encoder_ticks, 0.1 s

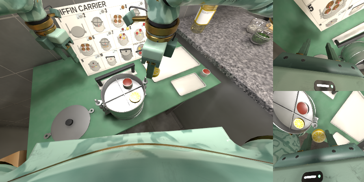R joints 112 28 -83 122 145 -118 70, 367 -76 189, 0 -1 -100, 90 -43 0, 45. L joints 117 52 -104 103 134 -106 62, 499 269 142, -1 0 -100, -36 -93 0, 52. Torso joints 272. Base. Camera 157 -5 437, 46 -4 -89, -8 -100 0
3327,2364,1105,3436,3702,711,2849,45,3383,2638,869,3220,3574,838,2755,52,272,0,0,2048

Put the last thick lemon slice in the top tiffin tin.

3346,2251,1110,3372,3706,726,2878,44,3376,2640,883,3224,3572,828,2765,52,271,0,0,2048
